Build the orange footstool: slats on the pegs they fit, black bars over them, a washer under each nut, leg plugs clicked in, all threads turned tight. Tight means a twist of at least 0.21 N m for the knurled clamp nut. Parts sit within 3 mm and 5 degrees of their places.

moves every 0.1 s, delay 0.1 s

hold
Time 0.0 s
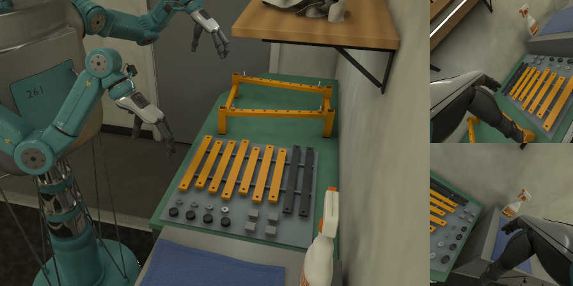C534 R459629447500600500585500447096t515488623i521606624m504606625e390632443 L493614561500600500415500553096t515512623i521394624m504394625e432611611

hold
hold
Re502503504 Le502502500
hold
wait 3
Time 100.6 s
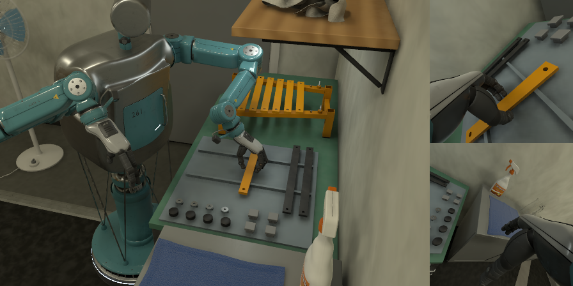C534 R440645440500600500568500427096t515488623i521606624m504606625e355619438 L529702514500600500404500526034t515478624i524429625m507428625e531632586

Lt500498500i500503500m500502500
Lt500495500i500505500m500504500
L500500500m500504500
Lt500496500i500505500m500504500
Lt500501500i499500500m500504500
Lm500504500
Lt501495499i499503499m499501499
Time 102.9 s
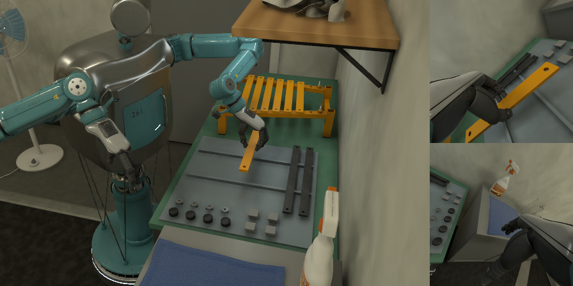C534 R439645440500600500568500427096t515488623i521606624m504606625e355619438 L529674514500600500404500526023t515473624i524435625m507434625e531616589

L510470513e500484517
L517481523
L525491532
L530496537500499500500
L532499541
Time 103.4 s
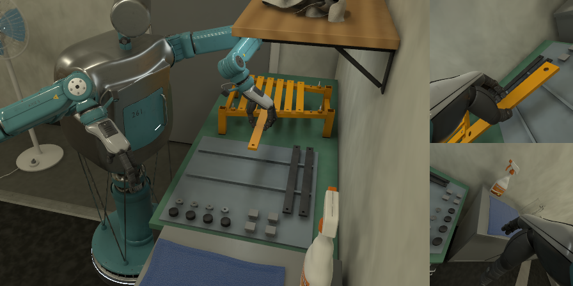C534 R440645440500600500568500427096t515488623i521606624m504606625e355619438 L540664528500600500403500526023t515473624i524435625m507434625e532613606

L533500543e495504548
L534499543500499500500
L534498543
L533500543501499500500
L534500543
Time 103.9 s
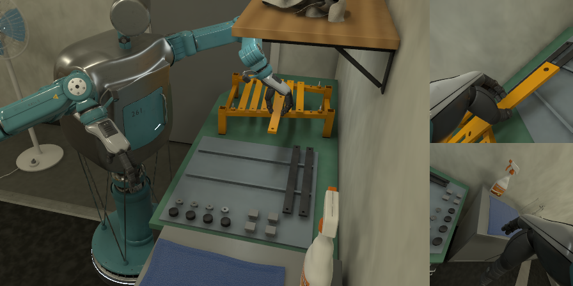C534 R439645440500600500568500427096t515488623i521606624m504606625e355619438 L556664549500600500403500525023t515473624i524435625m507434625e529615627

L534499543500499500500
L533499543
L533499543500499500500
L534499543
L534499543500499499500
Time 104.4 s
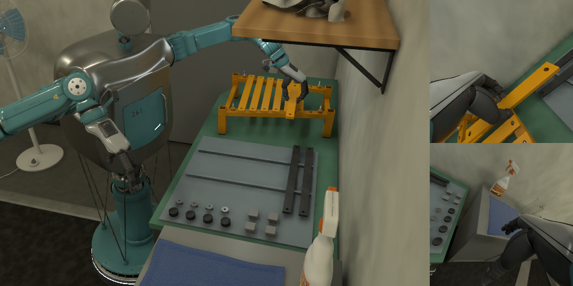C534 R440645440500600500568500427096t515488623i521606624m504606625e355619438 L576664574499600500403499523023t515473624i524435625m507434625e520621646

L533499543500498499500
L533499543
L532499542
L529500538
L525502532
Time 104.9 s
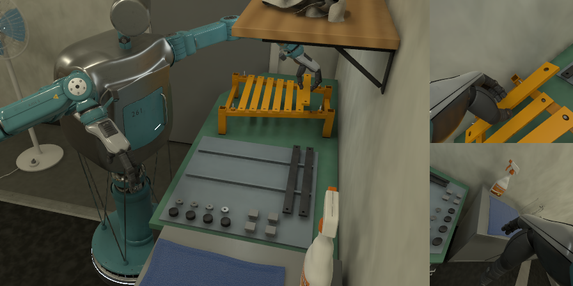C534 R440645440500600500568500427096t515488623i521606624m504606625e355619438 L593664597500600500402500522023t515473624i524435625m507434625e516623652

L519510524500499499500
Re500501500 L513519516e500500500
L507522508
L502519502
L499516501
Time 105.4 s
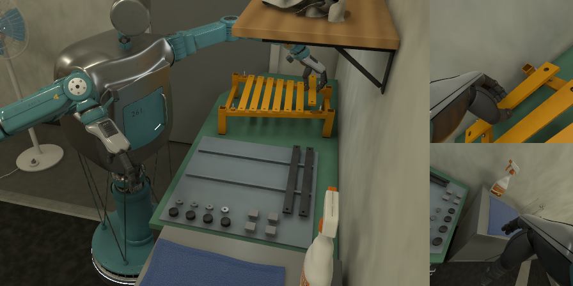C534 R440645440500600500568500427096t515488623i521606624m504606625e355619438 L599672605500600500402500521023t515473624i524435625m507434625e516624652

L500510500500500500500
L500505500
L500502499
L500501500
L500501500
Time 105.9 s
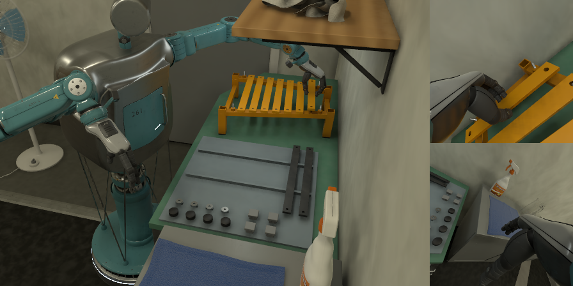C534 R440645440500600500568500427096t515488623i521606624m504606625e355619438 L599676605500600500402500521023t515473624i524435625m507434625e516624652

hold
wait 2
L500501500
L500503500500499501500
L500504500
L500504500499499500500
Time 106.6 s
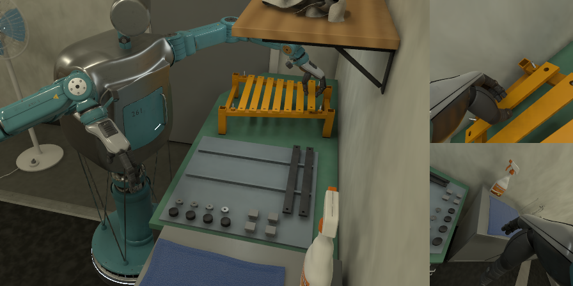C534 R440645440500600500568500427096t515488623i521606624m504606625e355619438 L599677605500600500402500520023t515473624i524435625m507434625e516625652

L500504500
L499504500
L500504500
L500504500
L500503500
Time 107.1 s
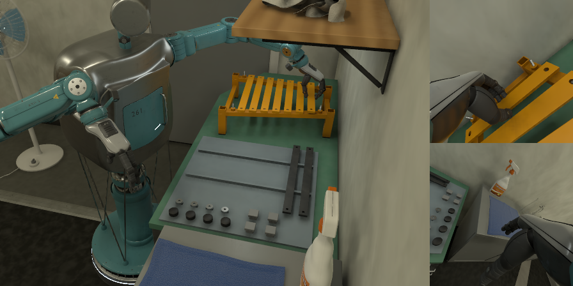C534 R440645440500600500568500427096t515488623i521606624m504606625e355619438 L599679605500600499402500519023t515473624i524435625m507434625e516625652

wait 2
Lt502483495i499509498m499507498
Lt501494499i500503499m500502499
Lt500501500i500499500m500499500
Lt500501500i500499500m500499500
Lt500502500i500498500m500498500
Lt500502500i500498500m500498500
Lt500503500i500497500m500498500
Li500498500
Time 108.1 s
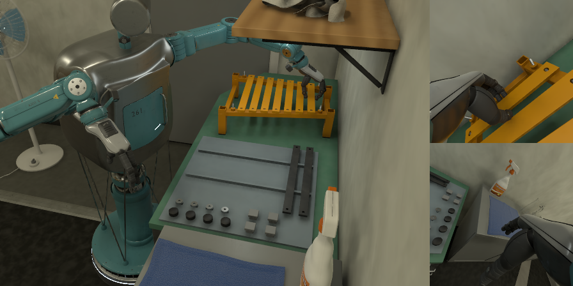C534 R440645440500600500568500427096t515488623i521606624m504606625e355619438 L599680605500600499402500519029t515476624i524431625m507431625e516625652

hold
Lt500503500
L500499500i500501500m500501500
L500493500
L499486499
L498477497t500501500
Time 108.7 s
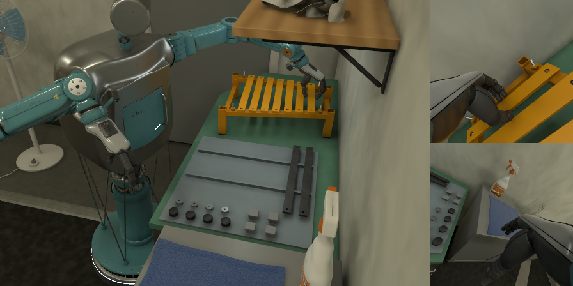C534 R440645440500600500568500427096t515488623i521606624m504606625e355619438 L599677604500600499402500519032t515478624i524431625m507431625e516625652

L497471492t500499500m500499500
L494476481i500499500
L490485469500501500500t501498500
L486493459
L483496453500501500500e512491484
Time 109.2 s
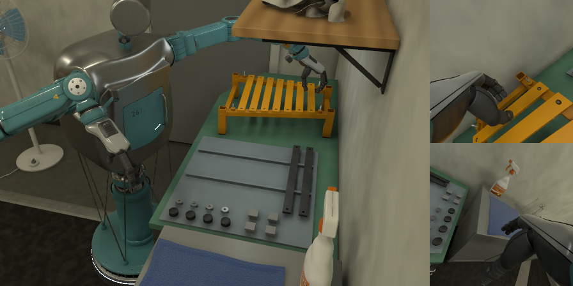C534 R440645440500600500568500427096t515488623i521606624m504606625e355619438 L595667592500600499402500520031t515477624i524430625m507431625e518623649

L482498450e513491480
L483498449500501500500
L482499449
L482499449500501500500
L482503449500502500500
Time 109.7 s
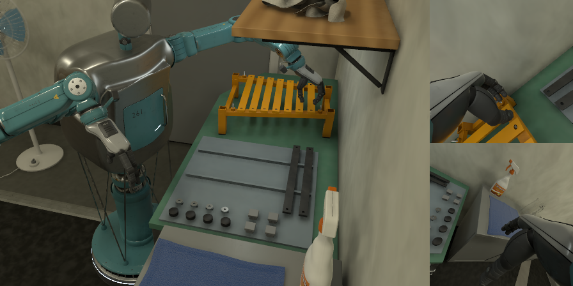C534 R439644440500600500568500427096t515488623i521606624m504606625e356619437 L585666565500600499402501522031t515476624i524430625m507430625e526619635

L482508450e513496465
L483514451500501500500e512498462
L483518452501501500500e510500461
L484520453e508502461
L483520452500501500500
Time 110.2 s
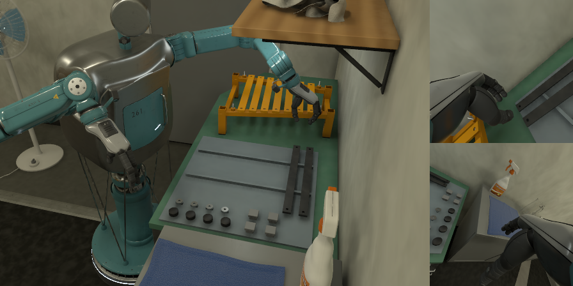C534 R440645440500600500568500427096t515488623i521606624m504606625e355619438 L576673538500600501403500524031t515476624i524430625m507430625e532618615

L483520452
L483520453499501500500
L484519454499502500500
L485519456e496509458
L487521463e494509463
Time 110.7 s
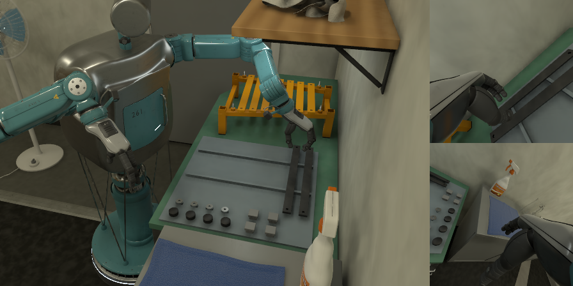C534 R440645440500600500568500427096t515488623i521606624m504606625e356619437 L567684513500600500403500526031t515476624i524430625m507430625e533624592

L490524472
L495524484
L498522493
L499516498
L500510500
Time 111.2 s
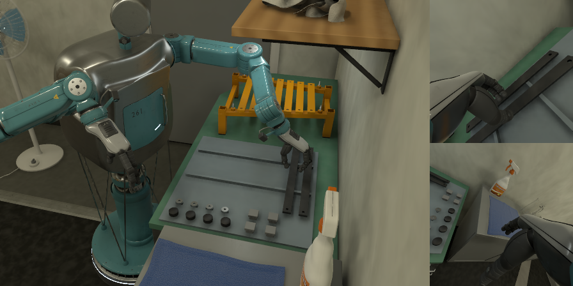C534 R440645440500600500568500427096t515488623i521606624m504606625e355619438 L565695505500600500403500526031t515476624i524430625m507430625e530630582

L500506500500501500500
L500503500
hold
L500501500
hold
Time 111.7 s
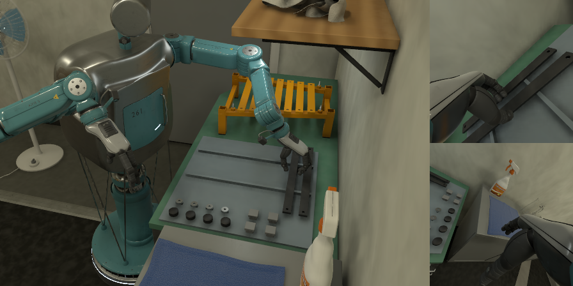C534 R439645440500600500568500427096t515488623i521606624m504606625e355619438 L565697505500600500404500527031t515476624i524430625m507430625e530631582

L500500500
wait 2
L500505500
L500511500
L499512500
L499510500
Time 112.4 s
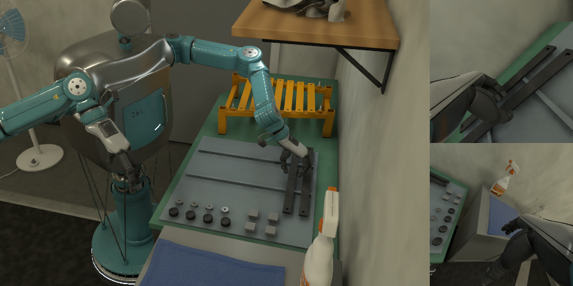C534 R440645440500600500568500427096t515488623i521606624m504606625e355619438 L564701505500600500404500527031t515476624i524430625m507430625e530633582

L500506500
L501503500
hold
L500501500
Lt500498500i500503500m500502500
Lt500496500i500505500m500504500
L500501500i500505500
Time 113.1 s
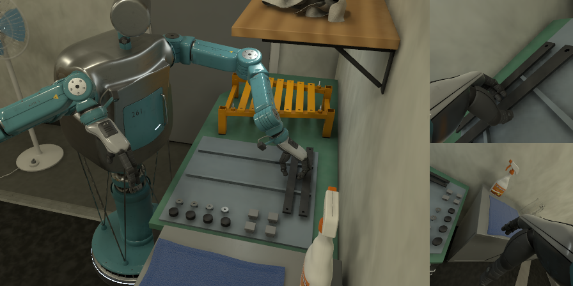C534 R439645440500600500568500427096t515488623i521606624m504606625e355619438 L564702505500600500404500527029t515475624i524432625m506432625e530634582

L500501500t500496500i500505500m500504500
Lt500501500i500501500m500504500
Lt500496499i499503499m500501499
Lt501487497i499507498m500505498
Lt502478493i498510496m499508496
Lt502478493i499511497m499509497
Lt502478493i498512497m499510497
Li499512497
Lm500510496
hold
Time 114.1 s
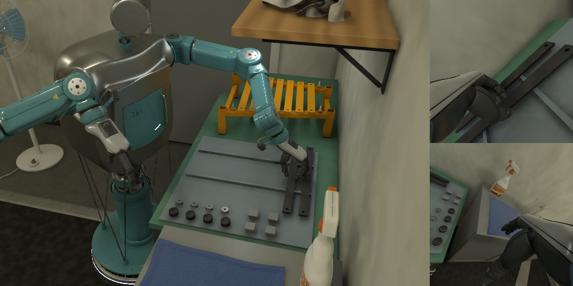C534 R439645440500600500568500427096t515488623i521606624m504606625e355619438 L564703505500600500404500527021t515472624i524436626m507436625e530634582

L500499500
L500491500
L500481500e502486502
L500467500
L500457500
L500450500
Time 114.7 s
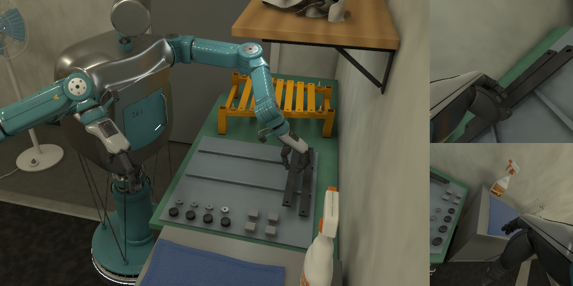C534 R440645440500600500568500427096t515488623i521606624m504606625e355619438 L564690505500600500404500527021t515472624i524436625m507436625e531627583

L500448500
L500450502500499500500e499474503
L501457506500498500500e499476505
L503469517500494500500e501483513
L505481530500490500500e503489522
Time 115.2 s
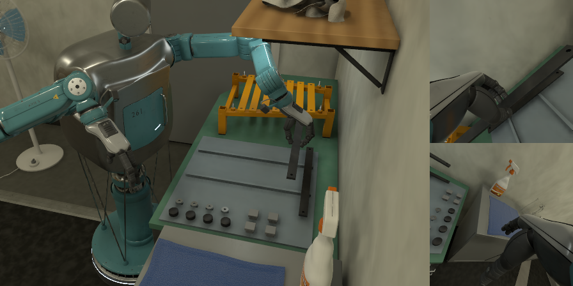C534 R439645440500600500568500427096t515488623i521606624m504606625e355619438 L565667508500600500403500522021t515472624i524436625m507436625e531615587

L506490542501487500500e504493530
L507496549501485500500e504498534
L508500553500483500500e503500536
L508499554500483500500e501500537
L508499555500483501500e499500536
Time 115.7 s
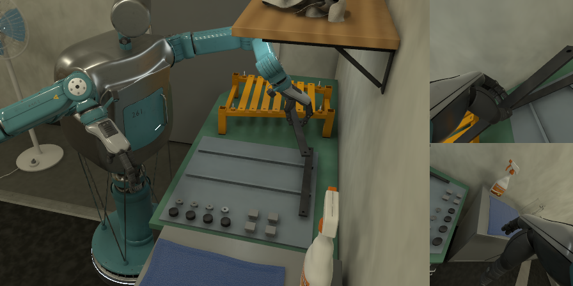C534 R440645440500600500568500427096t515488623i521606624m504606625e355619437 L569664534501600499400501494021t515472624i524436625m507436625e533614606

L508499555501483501500e497501535
L508499555501483500500e495501535
L508499554500483500500e494503533
L508499554500482500500e492503534
L508499554501482500500e491502531
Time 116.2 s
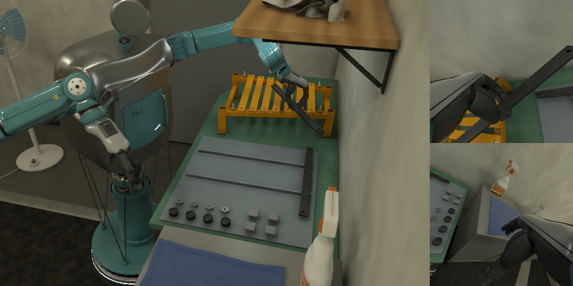C534 R440645440500600500568500427096t515488623i521606624m504606625e355619438 L573664564500600499407500463021t515472624i524436625m507436625e529615626

L507499555501483501500
L505499555500484501500
L502499555500484500500
L500499555501483500500
L498499555501483500500
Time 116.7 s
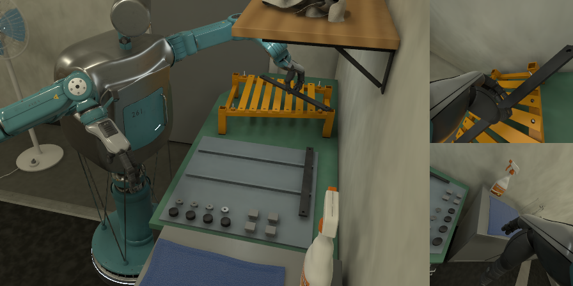C534 R440645440500600500568500427096t515488623i521606624m504606625e355619438 L575664594500600500423500436021t515472624i524436625m507436625e522619643

L498499555501484500500
L499499555500484500500
L499499554500484500500
L498499554501484500500
L498499553501484500500
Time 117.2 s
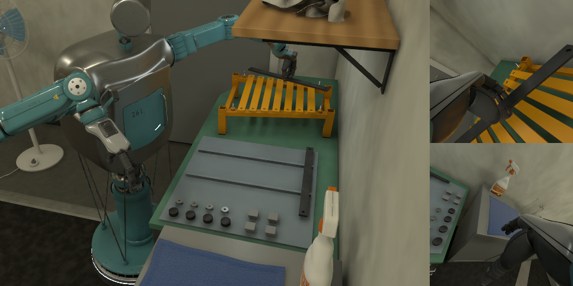C534 R440645440500600500568500427096t515488623i521606624m504606625e355619438 L574663623500600500446500416021t515472624i524436625m507436625e512623657

L498499549500485500500
L499500542500488500500
L499504532501491500500
L499508522501493500500
L500509512
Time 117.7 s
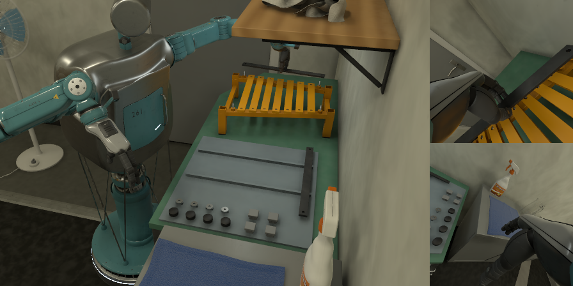C534 R440645440500600500568500427096t515488623i521606624m504606625e355619438 L573665643500600500464500407021t515472624i524436625m507436625e505626663

L500508505500498500500
L500505501
L500503499
L500501499
hold
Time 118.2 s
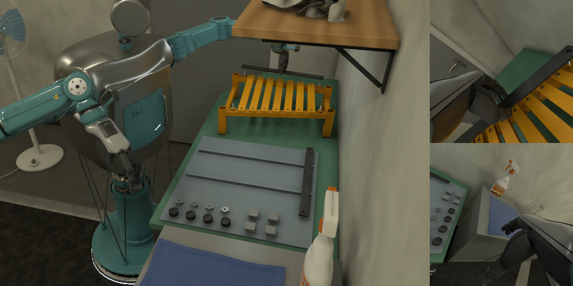C534 R440645440500600500568500427096t515488623i521606624m504606625e355619438 L573668645500600500466500406021t515472624i524436625m507436625e505626663

hold
L500503500t503478492
L500507500
L500508500501499500500
L500506500
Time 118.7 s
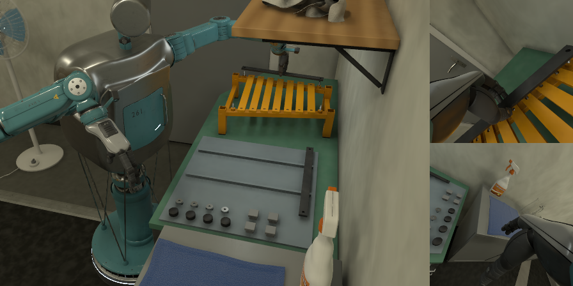C534 R440645440500600500568500427096t515488623i521606624m504606625e355619438 L573671645500600501467501406020t516471624i524436626m507436625e505627663

L500505500
L500505500
L500505500
L500504500
L500502500
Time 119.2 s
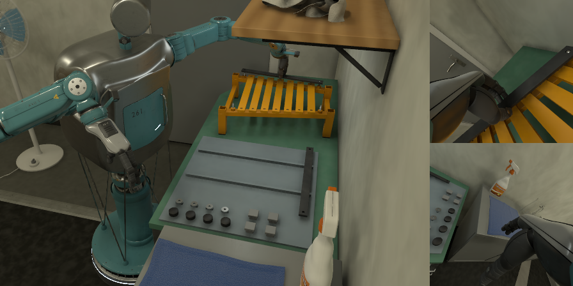C534 R440645440500600500568500427096t515488623i521606624m504606625e355619438 L573674645500600501467501406020t516471624i524436626m507436625e505627663

hold
hold
L499501500
L499504500
L500505500
L500504499
